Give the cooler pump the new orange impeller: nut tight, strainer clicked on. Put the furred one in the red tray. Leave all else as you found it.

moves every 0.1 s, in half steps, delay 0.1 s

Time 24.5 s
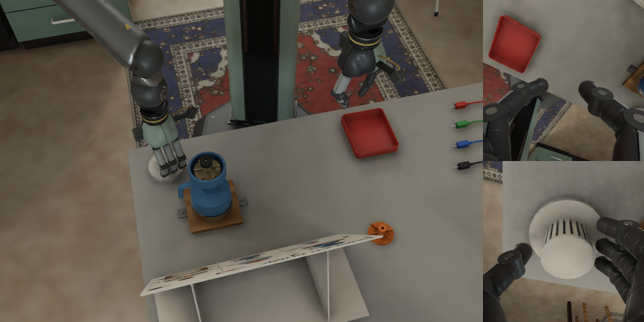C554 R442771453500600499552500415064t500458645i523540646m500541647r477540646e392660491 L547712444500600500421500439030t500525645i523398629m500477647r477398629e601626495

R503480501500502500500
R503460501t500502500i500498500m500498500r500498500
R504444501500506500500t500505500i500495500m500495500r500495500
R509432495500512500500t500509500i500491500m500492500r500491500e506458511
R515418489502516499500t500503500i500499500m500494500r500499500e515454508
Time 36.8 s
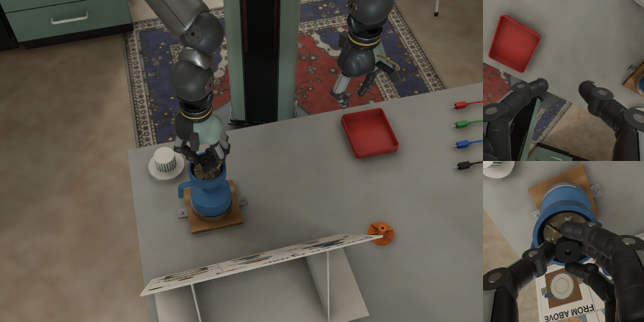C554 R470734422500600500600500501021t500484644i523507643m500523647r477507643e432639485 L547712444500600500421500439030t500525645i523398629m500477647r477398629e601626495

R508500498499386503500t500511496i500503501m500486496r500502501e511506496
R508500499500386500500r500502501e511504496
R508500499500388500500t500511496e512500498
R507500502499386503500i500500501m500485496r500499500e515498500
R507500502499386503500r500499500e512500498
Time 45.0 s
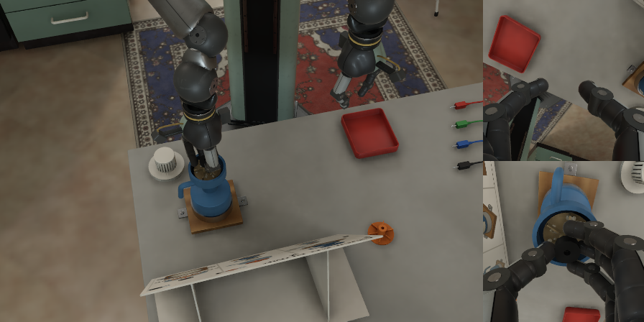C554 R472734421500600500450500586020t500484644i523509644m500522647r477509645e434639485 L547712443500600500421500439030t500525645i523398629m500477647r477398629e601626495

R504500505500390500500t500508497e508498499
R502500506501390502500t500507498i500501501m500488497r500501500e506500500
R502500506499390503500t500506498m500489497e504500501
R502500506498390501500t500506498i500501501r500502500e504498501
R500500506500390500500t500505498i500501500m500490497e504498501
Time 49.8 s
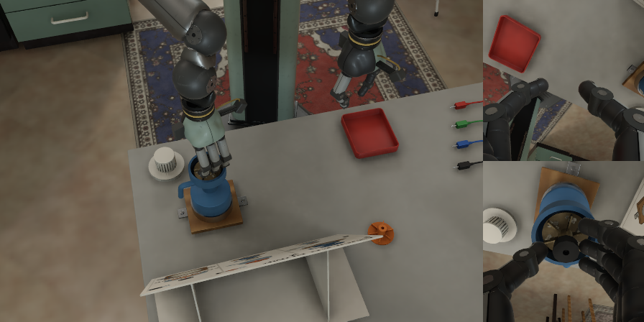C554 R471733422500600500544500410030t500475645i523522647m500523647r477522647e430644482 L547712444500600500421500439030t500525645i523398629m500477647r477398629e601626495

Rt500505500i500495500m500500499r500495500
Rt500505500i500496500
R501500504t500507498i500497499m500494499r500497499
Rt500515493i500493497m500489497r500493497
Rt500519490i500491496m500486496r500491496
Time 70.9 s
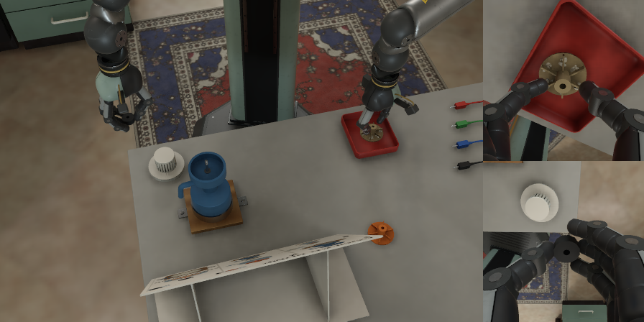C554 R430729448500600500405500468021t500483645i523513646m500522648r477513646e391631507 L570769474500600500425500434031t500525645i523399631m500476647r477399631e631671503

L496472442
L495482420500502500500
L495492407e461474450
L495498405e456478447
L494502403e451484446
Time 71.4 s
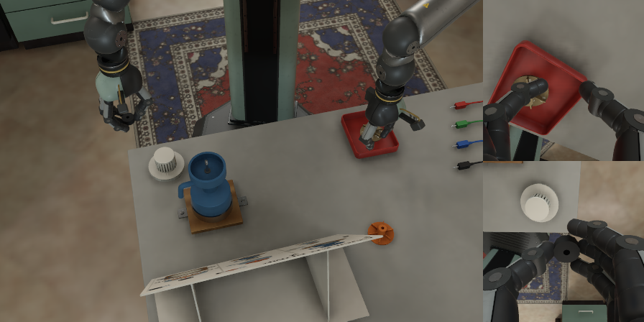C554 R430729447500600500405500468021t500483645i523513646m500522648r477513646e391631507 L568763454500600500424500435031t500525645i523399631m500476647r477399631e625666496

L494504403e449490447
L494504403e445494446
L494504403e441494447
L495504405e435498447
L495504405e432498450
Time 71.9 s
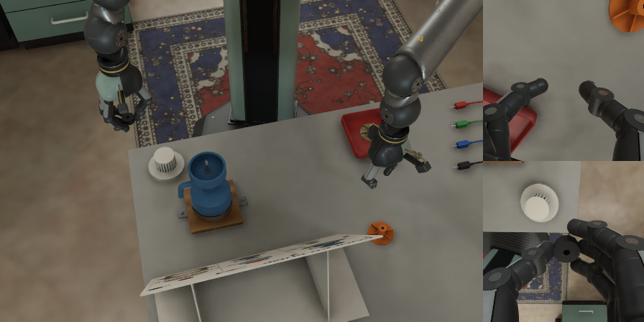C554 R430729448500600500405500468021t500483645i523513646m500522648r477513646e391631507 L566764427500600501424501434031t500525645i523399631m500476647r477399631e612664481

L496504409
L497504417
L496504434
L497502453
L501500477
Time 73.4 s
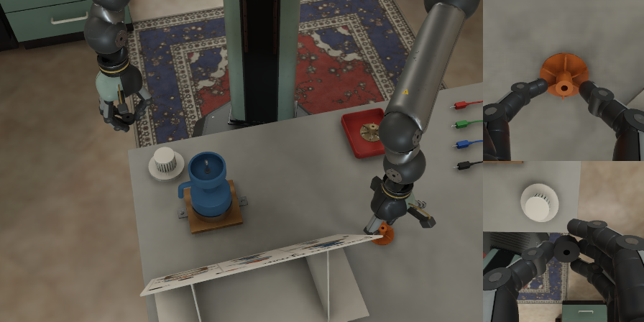C554 R430729448500600500405500468021t500483645i523513646m500522648r477513646e391631507 L566773403500600500424500435031t500525645i523399631m500476647r477399631e591671467

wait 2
Lt500499500i500498498m500502500r500498498
Lt500495500m500505500
hold
Lm500505500r500498498
Lt500496500m500505500
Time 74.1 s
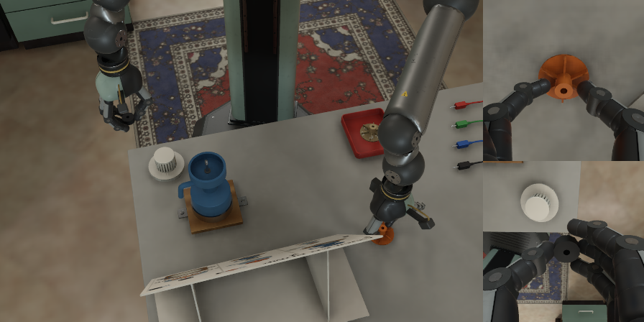C554 R430729448500600500405500468021t500483645i523513646m500522648r477513646e391631507 L566774403500600500424500435024t500522645i523400631m500480647r477400631e591671467

Lt500496500m500505500
Lt500496500m500505500
Lt500496500m500505500
Lt500499500m500502499
Lt500496499i500499499m500507497r500499499
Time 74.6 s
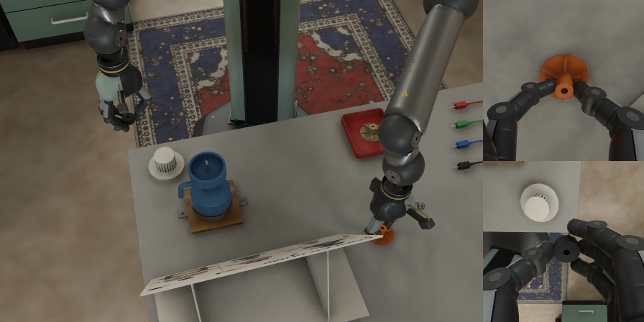C554 R430729448500600500405500468021t500483645i523513646m500522648r477513646e391631507 L566774403500600500424500435014t500518645i523400631m500486647r477400632e591671467

Lt500492497i500502502m500513494r500502501
Lt500490496i500506504m500516493r500505504
Li500507505r500506505
Lt500490496i500506505r500504503
Lt500490496i500507504r500503502
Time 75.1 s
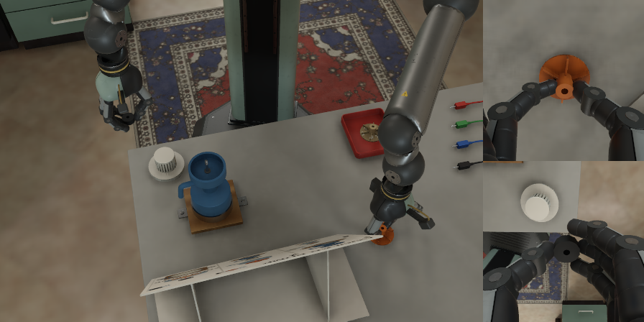C554 R430729448500600500405500468021t500483645i523513646m500522648r477513646e391631507 L566774403500600500424500435012t500517645i523406636m500487646r477408638e591671467

Li500507504r500503502
Li500507504
L501498502i500507504r500503502
L495480504i500507504
L485458507
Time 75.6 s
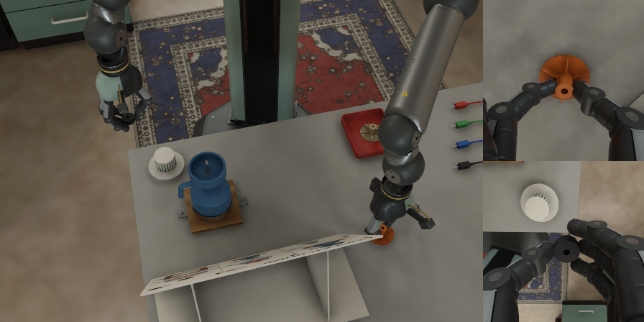C554 R430729448500600500405500468021t500483645i523513646m500522648r477513646e391631507 L565774403500600500424500435012t500516644i523417642m500487646r477412640e591671467

L465440509i500504502
L444434514
L424438518
L414446521
L411452522
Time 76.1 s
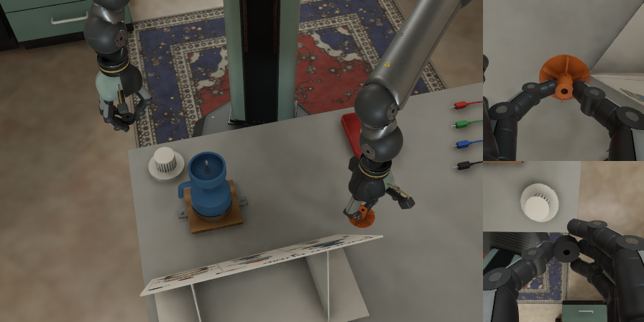C554 R430729448500600500405500469021t500483645i523513646m500522648r477513646e391631507 L551757405500600500424500435012t500516644i523421645m500487646r477413641e588663467

L408454521e442468489
L408456521e432456492
L408456521500498500500e431460495
L406454522e428460498
L407454524e423460502
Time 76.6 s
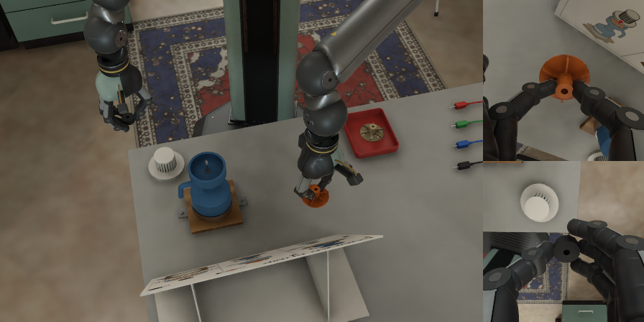C554 R430729448500600500405500468021t500483645i523513646m500522648r477513646e391631507 L525745411500600500425500434012t500516644i523421645m500487646r477413641e575654466

L407454524501500502500e421468502
L408456521e418470507
L410454520e414466513
L408454521
L405456524
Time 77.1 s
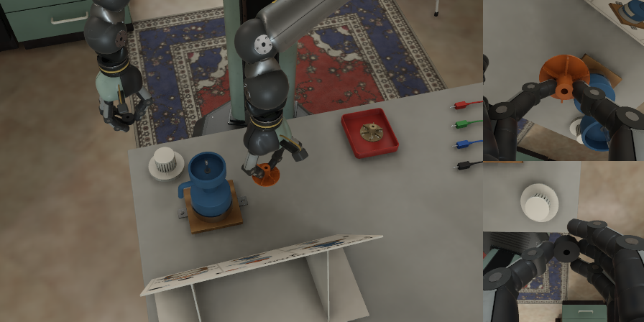C554 R430729448500600500405500468021t500483645i523513646m500522648r477513646e391631507 L499732416500600500425500434011t500516644i523421645m500487646r477413641e555644467

L405462524e401480525
L412470522e402484529
L418480520
L442500514
L468518510
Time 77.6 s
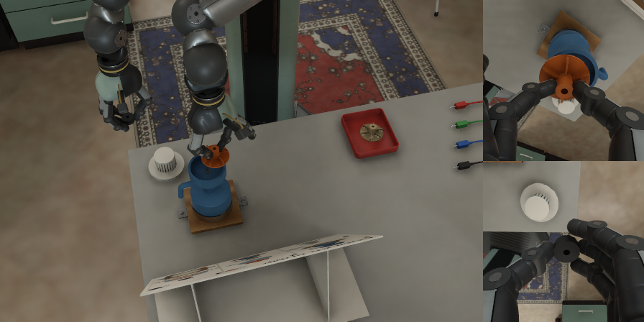C554 R430729448500600500405500468021t500483645i523513646m500522648r477513646e391631507 L475723421500600500425500434011t500516644i523421645m500487646r477413641e532640473

L489518506
hold
hold
hold
hold
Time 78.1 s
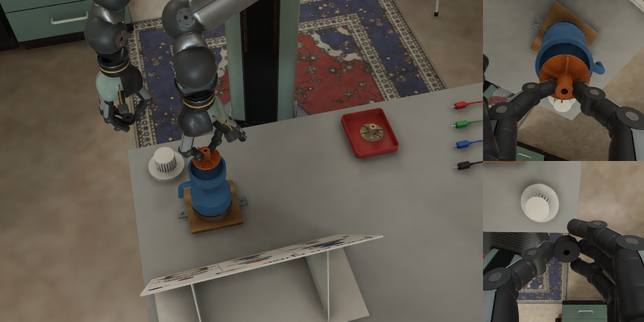C554 R430729448500600500405500468021t500483645i523513646m500522648r477513646e391631507 L472726422500600500425500434011t500516644i523421645m500487646r477413641e528642474

hold
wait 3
L504506505500498500500
L504512505
L504514505
L503514503
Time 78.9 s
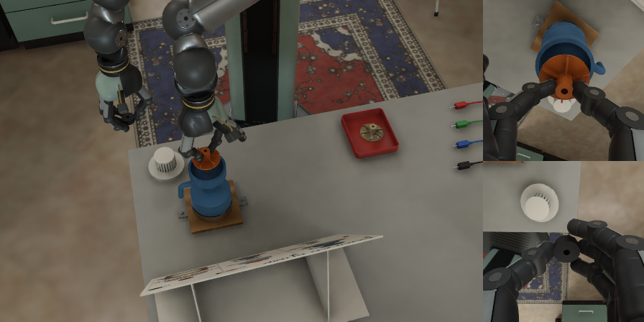C554 R430729448500600500405500468021t500483645i523513646m500522648r477513646e391631507 L472727422500600500425500434011t500516644i523421645m500487646r477413641e528643473

L503512503
L503512503
L503516503
L503522503
L503526503
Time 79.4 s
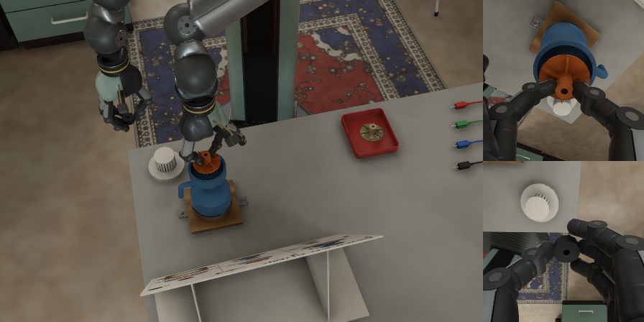C554 R430729448500600500405500468021t500483645i523513646m500522648r477513646e391631507 L471730422500600500425500434011t500516644i523421645m500487646r477413641e529644472

L503526503
L503526503
L505522503
L503514503
L503506503
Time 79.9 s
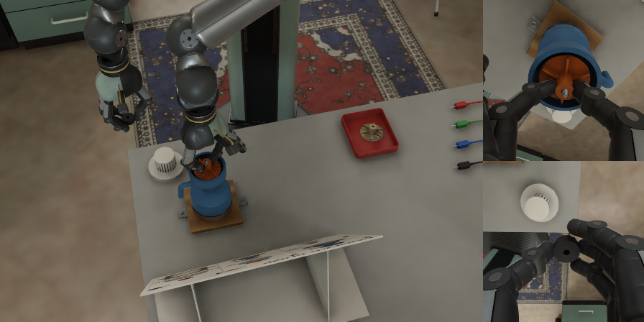C554 R430729448500600500405500468021t500483645i523513646m500522648r477513646e391631507 L471737422500600500425500434011t500516644i523421645m500487646r477413641e529648470

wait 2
Lt500495498m500507498
Lt500499500m500501500
Lt500501500m500499500
hold
Lt500501500m500499500
Lt500501500m500499500
Lt500505500i500498499m500495500r500499499
Lt500509500i500488493m500492500r500492494
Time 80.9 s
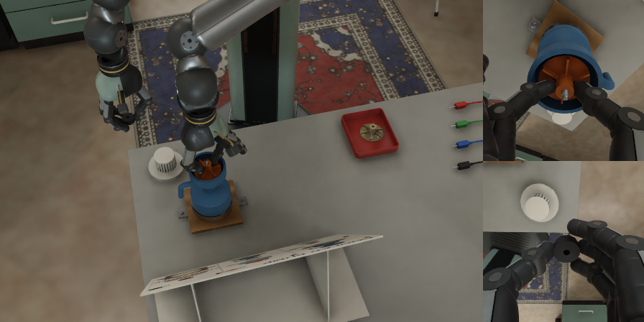C554 R430729448500600500405500468021t500483645i523513646m500522648r477513646e391631507 L471737422500600500425500434016t500519645i523421645m500485646r477413641e529648470

Lt500507500i500482489r500489492
Lt500503500i500482488m500495500r500489492
Lr500492493
Li500493494r500495496
Li500496496r500497497
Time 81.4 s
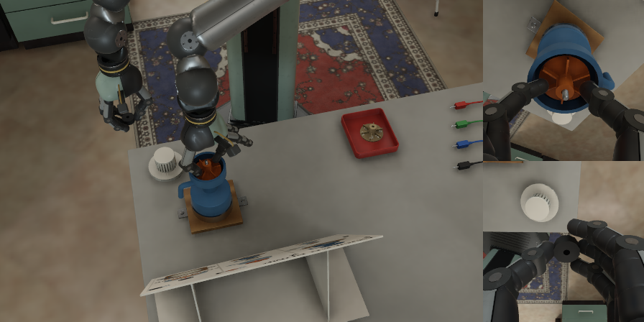C554 R430729448500600500405500468021t500483645i523513646m500522648r477513646e391631507 L471737422500600500425500434031t500526645i523402633m500477646r477400632e529648470

hold
Li500498499
Li500499500r500496496
Lr500496496
L504490505
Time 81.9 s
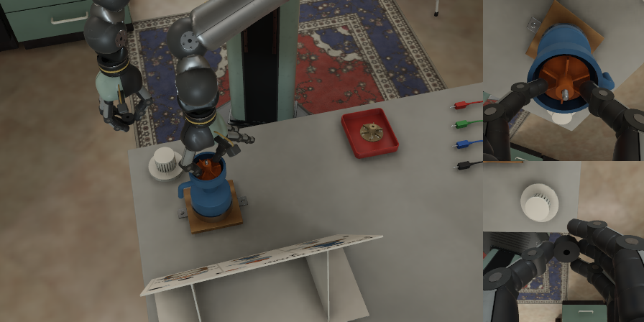C554 R430729448500600500405500468021t500483645i523513646m500522648r477513646e391631507 L471737422500600500425500434031t500526645i523397629m500477646r477400632e529648470

L504472505
L514460506
L531460513i500500499
R513500496500498500500 L557466520
R533498485500492500500 L584476528i500499499
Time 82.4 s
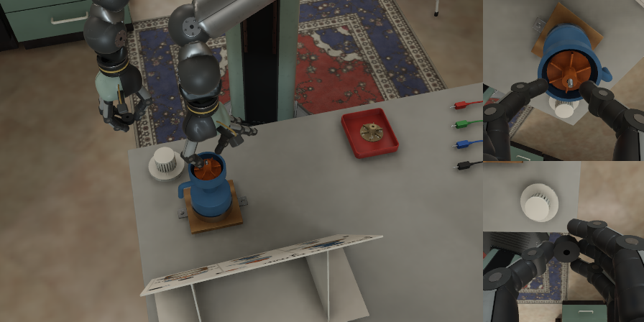C554 R430729448500600500405500468021t500483645i523513646m500522648r477513646e391631507 L474730423500600500425500434031t500525645i523398630m500477646r477400632e533643472

R554498472500488500500 L603486532
R571498460500488500500 L608492535i500497498
R580498455500488500500 L608494537i500497497
R583496452498486501500 L606496535i500498498
R585496452498486501500 L606496535e593484523
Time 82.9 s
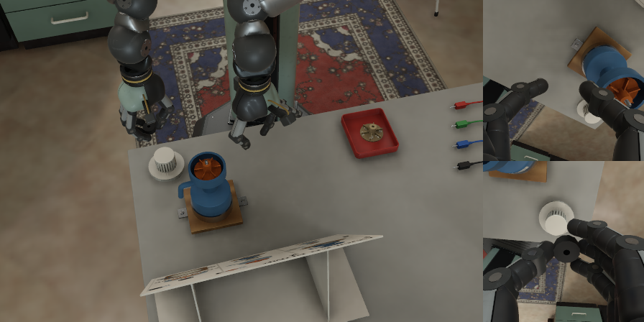C554 R444728439500600500409500460021t500483645i523513646m500522648r477513646e404631498 L500725431499600499425499434031t500525645i523399630m500477646r477400632e562636472

R586496454500488500500 L606496535
R583498457499488498500 L606496537
R577502459497488499500 L606496535
R562506465498488501500 L596496532
R543510478500488500500 L581498529
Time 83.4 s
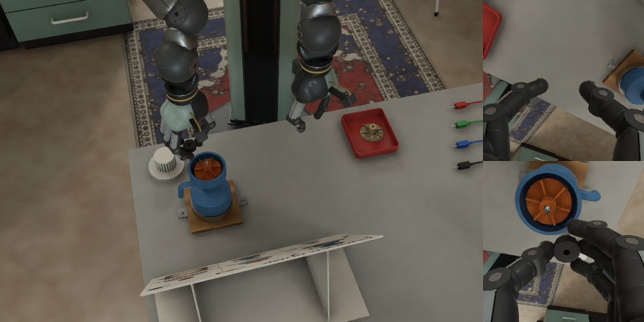C554 R466727426500600500414500449021t500483645i523513646m500522648r477513646e426634488 L528724440499600499425499434031t500525645i523398629m500477646r477400632e590634480

R525510488499490498500 L555500520
R509506495 L526500510
R500502500498498501500
R499502503
hold
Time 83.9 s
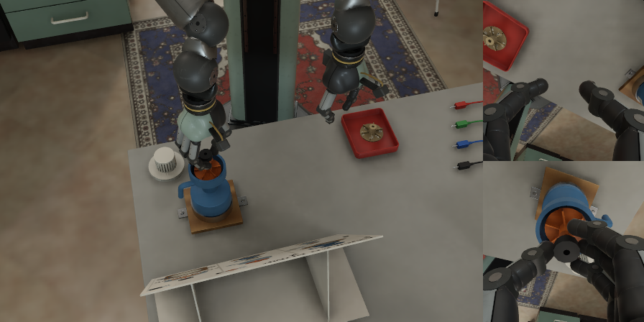C554 R472729422500600500418500443021t500483645i523513646m500522648r477513646e434636486 L540723444500600500425499434031t500525645i523398629m500477646r477400632e601636486

hold
L501502502
L498502501
Le489492499
hold
hold
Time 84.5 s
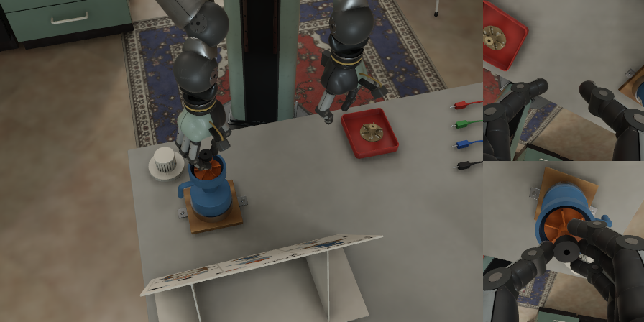C554 R472729422500600500418500443021t500483645i523513646m500522648r477513646e434636486 L540723444500600500425500434031t500525645i523398629m500477646r477400632e600635486

hold
R503508501
R503514501
R501514502
R501512502
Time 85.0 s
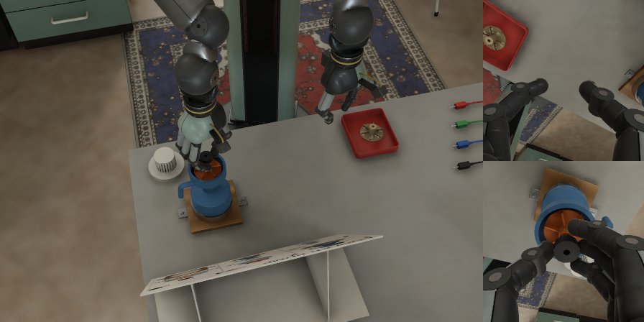C554 R472731421500600499418500443021t500483645i523513646m500522648r477513646e434637486 L540723444500600500425500434031t500525645i523398629m500477646r477400632e600635486

R501510504
R501508504
R501510504
R501510502500508500500
R501506502500546500500
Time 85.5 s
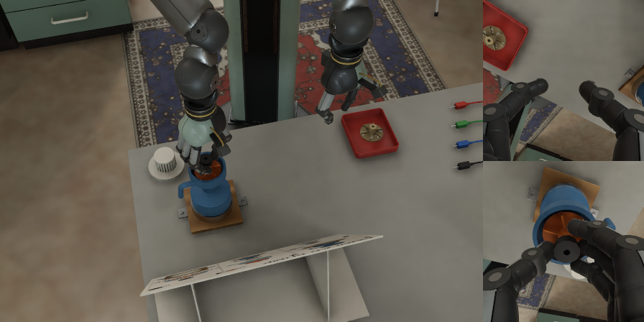C554 R472733422500600500417500444021t500483645i523513646m500522648r477513646e433638485 L540723444500600500425500434031t500525645i523398629m500477646r477400632e600635486

R503502501500588500500
R502504499499608498500
R502504499499612498500
R501502502500612500500e503518491
R501504502500612500500e509508495
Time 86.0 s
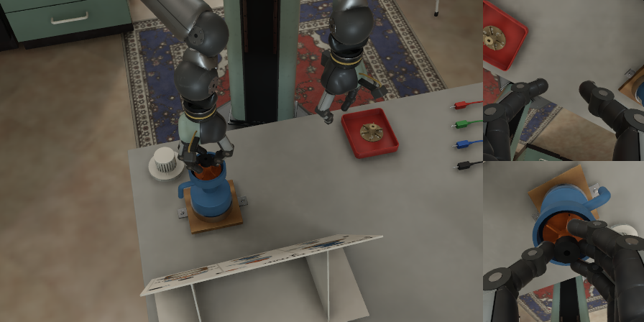C554 R472733421500600499403500524021t500483645i523513646m500522647r477513646e431644482 L540723444500600500425500434031t500525645i523398629m500477646r477400632e600635486

R503504501500612500500e510502499
R501502502499612498500e510500499
R501502502499612498500i500500499m500491497e508500499
R501502504499612498500e507504496
R501502504500612500500e508504498
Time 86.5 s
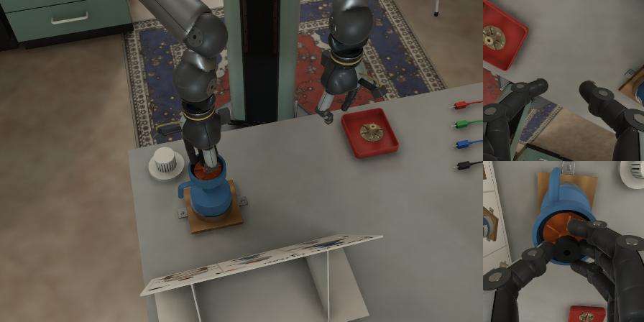C554 R471733420500600500473500596021t500483645i523513646m500522647r477513646e431644482 L540723444500600500425500434031t500525645i523398629m500477646r477400632e600635486

R501502504500610500500t500506498i500499500m500490497r500499499e510502497
R501502504500610500500t500508498r500498499e504500501
R501502504499612498500t500509497i500498500m500489497e506500498
R503502503499610498500e506498500
R503502503500610500500t500508497e506504498
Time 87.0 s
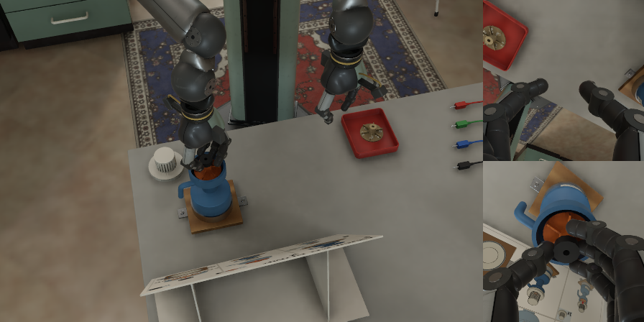C554 R471733421500600500570500572020t500483645i523511645m500521647r477512645e430645482 L540723444500600500425500434031t500525645i523398629m500477646r477400632e600635486

R503502503500612500500t500507498m500491497e507506496
R503502503500612500500t500506498i500501500r500501500e504500501
R503502503498612501500e505496503
R503502503498612501500t500505498m500492498e506500500
R503502503499612498500t500506498m500491498e506502498
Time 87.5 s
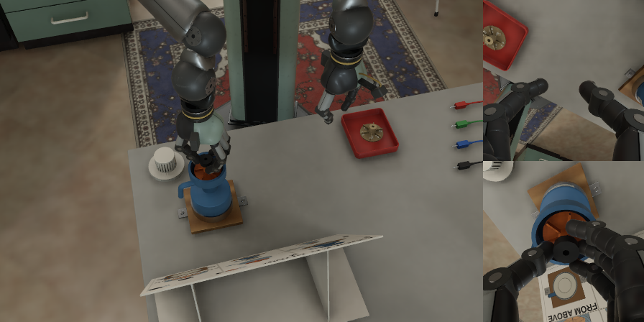C554 R471733422500600500597500476020t500483645i523512645m500521647r477512645e430644482 L540723444500600500425500434031t500525645i523398629m500477646r477400632e600635486

R503502503499612498500t500507498e506502498
R503502503500610500500t500509497m500491497r500499500e506502498
R503504503500610500500i500499500e508502498
R505504503498612501500t500508497e505508496
R505502503498604501500t500506498m500493498e506506498
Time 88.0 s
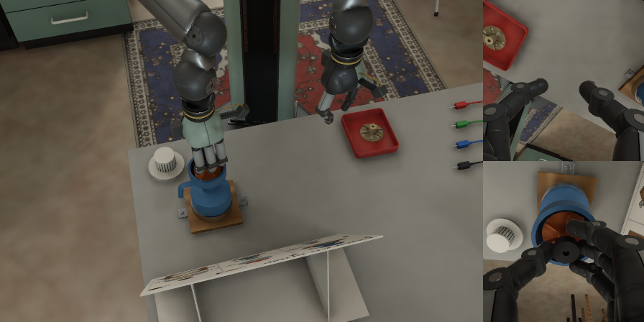C554 R471734422500600500528500404020t500483645i523511645m500521647r477512645e430644482 L540723444500600500425500434031t500525645i523398629m500477646r477400632e600635486

R503502501499564498500t500502500i500501500m500497500
Rt500499500m500500501r500501500
R501504502500504500500t500499500i500502500m500501500
Rt500499500i500502500r500502500
Rt500499500i500502500m500501499r500502500
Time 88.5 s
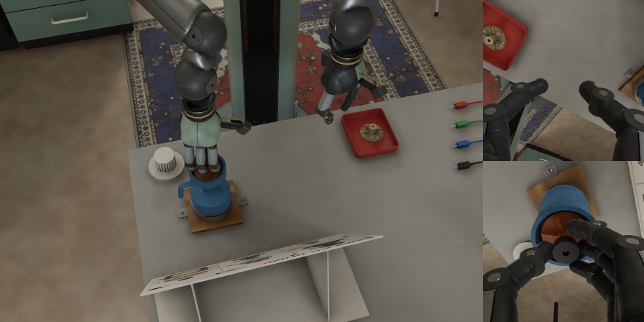C554 R472734422500600500489500401023t500481645i523512645m500522648r477513645e429646482 L540723444500600500425500434031t500525645i523398629m500477646r477400632e600635486

Rt500497499i500504500m500503499r500504500
Rt500492500i500509501m500506500r500508501
R501500504i500509501m500505500r500509501
Rt500495500i500507501m500502500r500507501
Rm500499500
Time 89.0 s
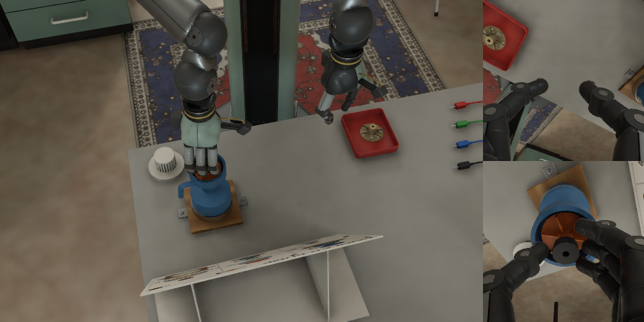C554 R472734422500600500489500401035t500475645i523521646m500527647r477521646e429646482 L540723444500600500425500434031t500525645i523398629m500477646r477400632e600635486

Rm500498500r500502501
Ri500502500m500498500r500502500
Rm500498500r500501500
Ri500501500
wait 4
R501502504
hold
hold
R499502503500454500500
R499502503500408500500e518474509
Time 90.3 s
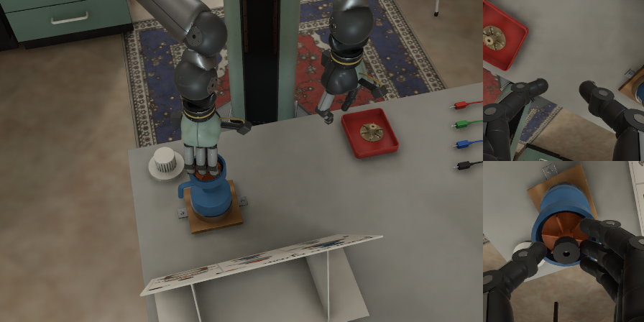C554 R472734422500600500493500400033t500473645i523524647m500524647r477524646e429646482 L540723444500600500425500434031t500525645i523398629m500477646r477400632e600635486

R499500503501390502500
R499498503499390503500
R501500502500390500500
R500500500500388500500e514488504
R500500500500390500500e510498499
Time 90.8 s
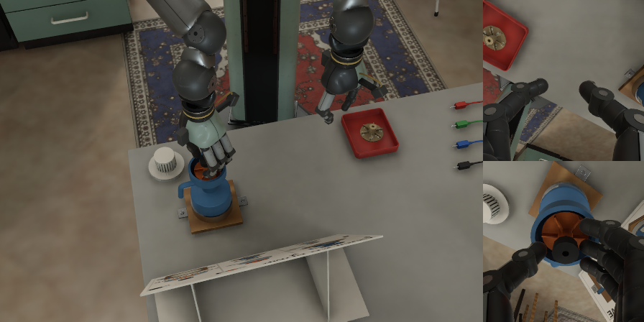C554 R471734422500600500582500442033t500473645i523524647m500524647r477524646e432639485 L540723444500600500425500434031t500525645i523398629m500477646r477400632e600635486

R500500500500388500500e507506496
R500502500501388502500e508506498
R502502499501390502500e510502499
R503500501500390500500e512500498
R504500501500388500500e508502499
